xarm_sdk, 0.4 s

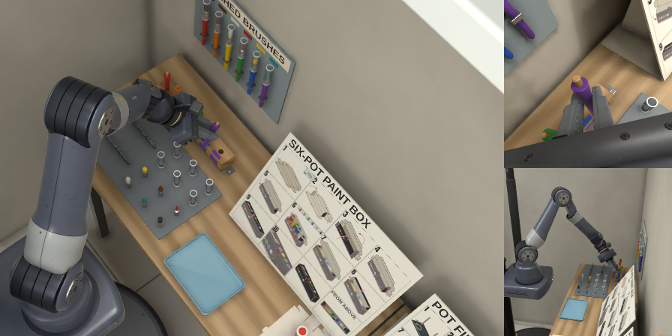R 564 97 148, 58 -43 -69, -60 -80 0, 14. Base. Camera 8 -443 1509, 37 27 -89, 74 -66 11
arm.set_servo_cartesian([564.5, 97.3, 147.8, -179.9, -46.5, -36.7])
arm.set_gripper_position(110)
base.move(0.0, 0.0, 0.0)

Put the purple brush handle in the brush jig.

arm.set_servo_cartesian([583.7, 82.9, 133.0, -180.2, -58.4, -36.6])
arm.set_gripper_position(0)
